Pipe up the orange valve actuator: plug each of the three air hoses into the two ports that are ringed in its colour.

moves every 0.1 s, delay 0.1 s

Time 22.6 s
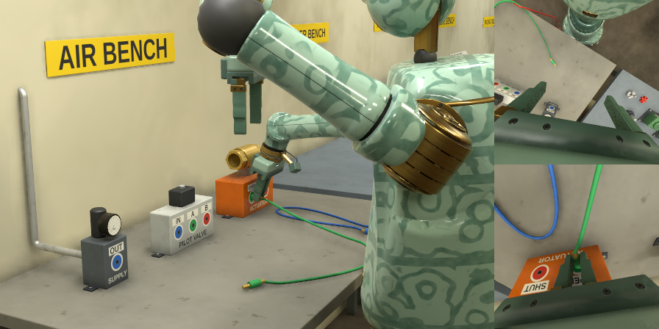C512 R504630738469593518450500413014e580569686 L499553571500600500476500403110e493504499

hold
hold
hold
hold
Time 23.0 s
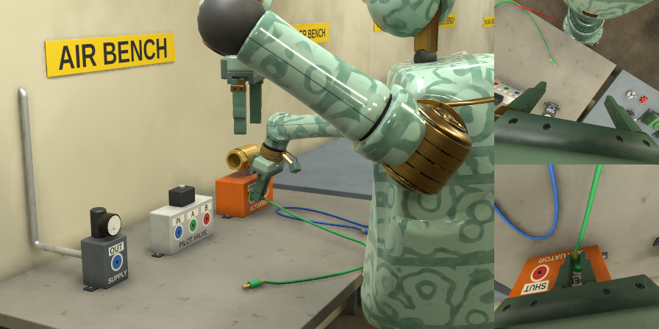C512 R504630738469593518450500413014e580569686 L499553571500600500476500403110e493504499

hold
hold
hold
hold
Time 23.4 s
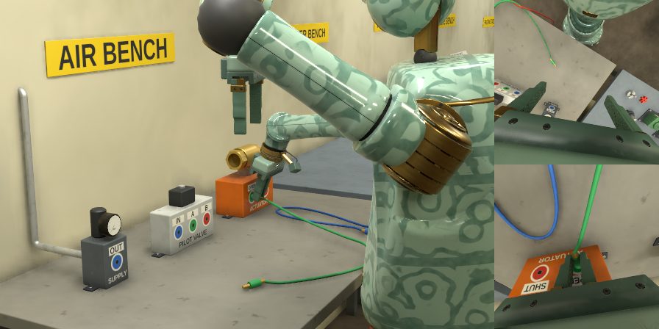C512 R504630738469593518450500413014e580569686 L499553571500600500476500403110e493504499

hold
hold
hold
hold
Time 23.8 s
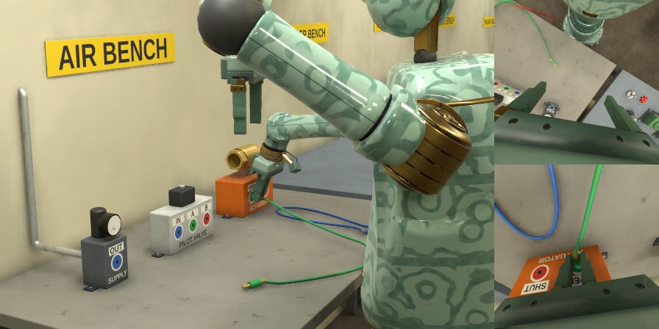C512 R504630738469593518450500413014e580569686 L499553571500600500476500403110e493504499

hold
hold
hold
hold
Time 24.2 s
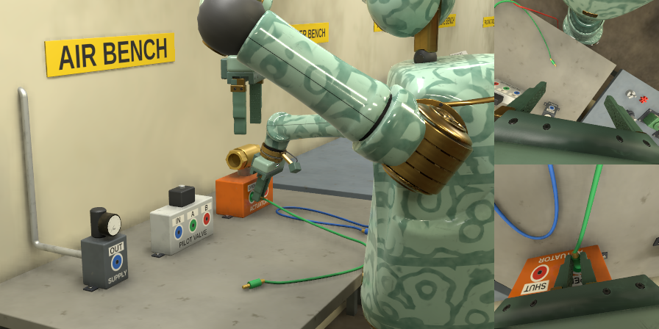C512 R504630738469593518450500413014e580569686 L499553571500600500476500403110e493504499

hold
hold
hold
hold
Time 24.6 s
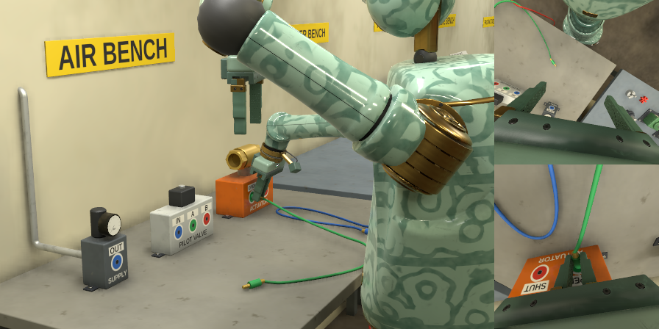C512 R504630738469593518450500413014e580569686 L499553571500600500476500403110e493504499

hold
hold
hold
hold
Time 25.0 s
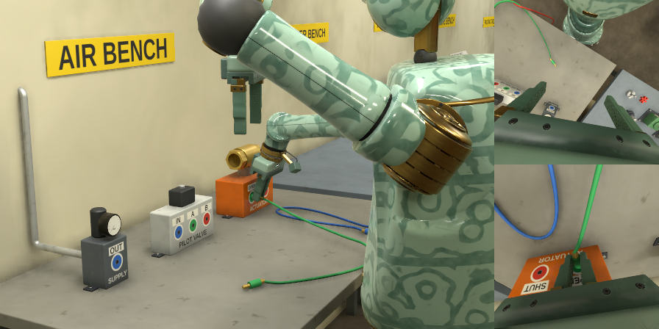C512 R504630738469593518450500413014e580569686 L499553571500600500476500403110e493504499

hold
hold
R502499499500500499515
hold
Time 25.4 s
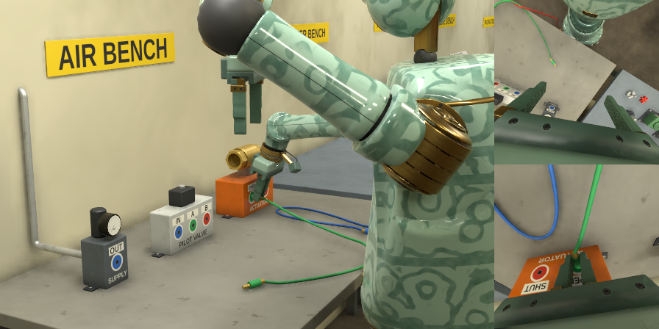C512 R504630738470594518450500414030e580569686 L499552571500600500476500403110e493504499

hold
hold
R501499500
R503492499
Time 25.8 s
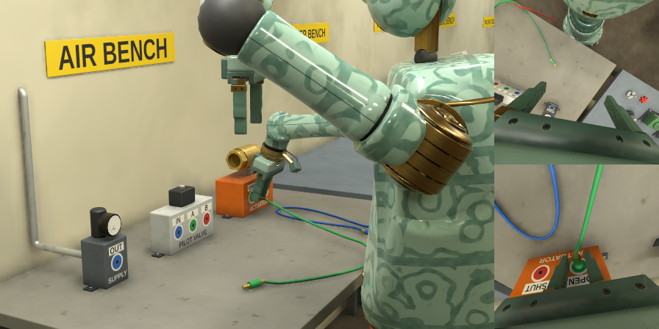C512 R505630737470594518450500414029e580569686 L499552571500600500476500403110e493504499

R506485497
R511481492
R516479488500499500500
R521480483499495500500
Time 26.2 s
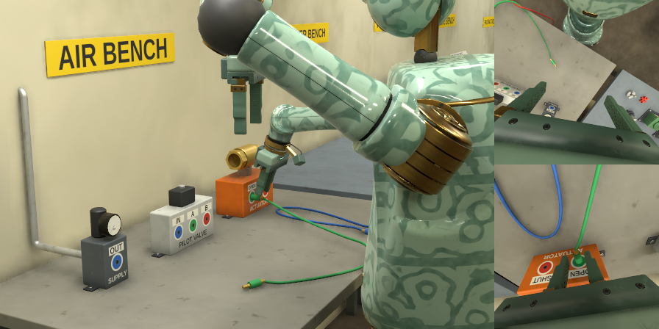C512 R509623734470594518450501413029e587562688 L499552571500600500476500403110e493504499

R525482478499491500540
R527486474499486499540
R527489472498483499540
R528492471498481499520
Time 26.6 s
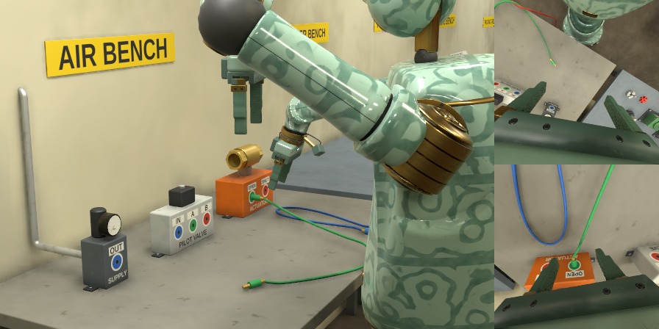C512 R520617724468594512467500406087e600545688 L499552570500600500476500403110e493504499

R528493471499481498500e520466493
R528494471499481498500e520471491
R529495471498481499500e520474490
R529497471499481499500e520478489
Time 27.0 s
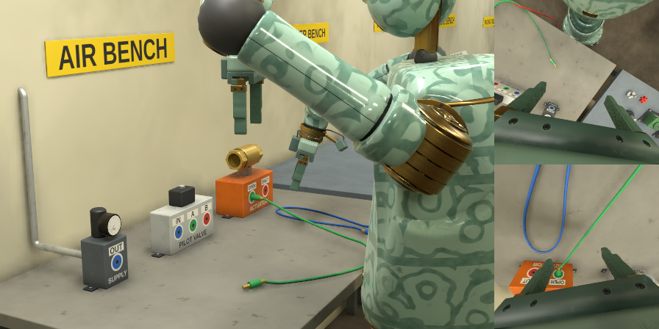C512 R531615711468595502494500400089e609531684 L499552570500600500476500403110e493504499

R529498471499481498500
R529499471499481498500
R529499471499481499500
R529500471499481499500
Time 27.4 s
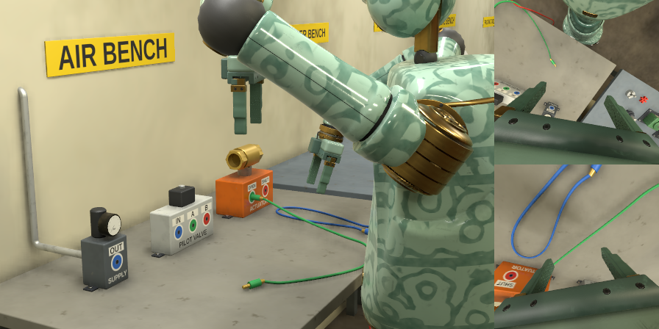C512 R543614698470595494522500403089e617524678 L499552570500600500476500403110e493504499

R529500472500482498500
R529501472500482498500
R530501472499481499500
R530502472499481499500
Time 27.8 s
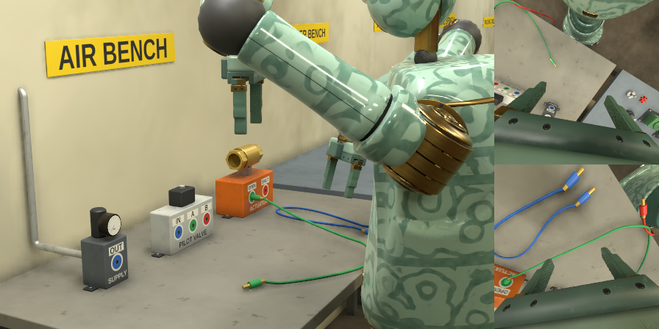C512 R556615686475596487548500412089e625519673 L499552570500600500476500403110e493504499

R530503474500481499500
R531503474500481499500
R531503474500482499500
R531504475501482498500
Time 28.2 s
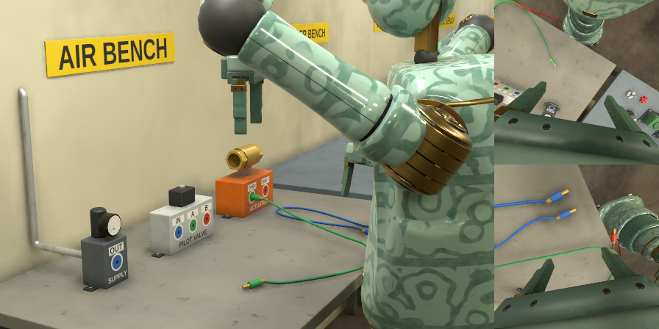C512 R569616675481596481570501429089e632516666 L499552570500600500476500403110e493504499

R531504476501482498500
R526504481500484499500
R520503487500488499500
R514502492500493499500
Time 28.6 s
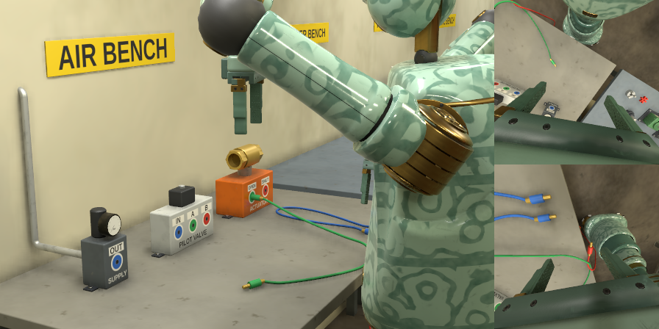C512 R580618667487597479585500447089e637514660 L499552570500600500476500403110e493504499

R508501495500496500500
R504501497
hold
R501500500
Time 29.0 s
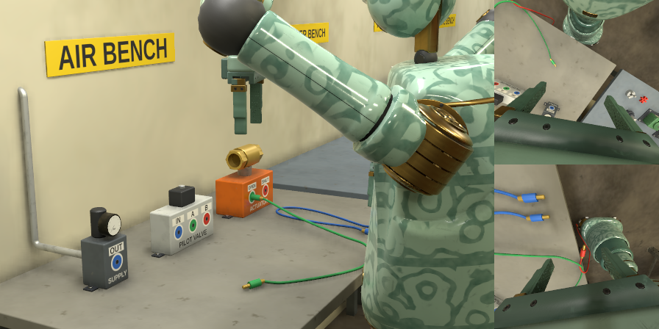C512 R582619665487597479587501450089e638514659 L499552570500600500476500403110e493504499

hold
hold
hold
hold
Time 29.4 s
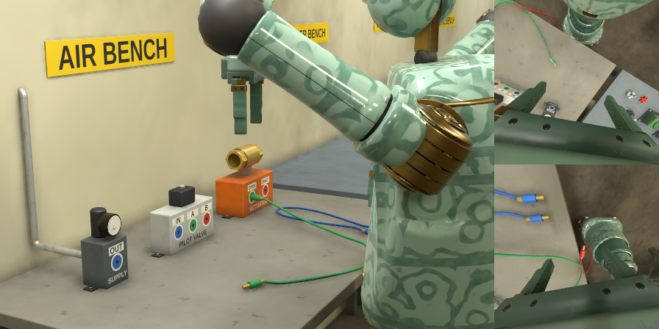C512 R582619665487597479587500450089e638514659 L499552570500600500476500403110e493504499

hold
hold
hold
hold
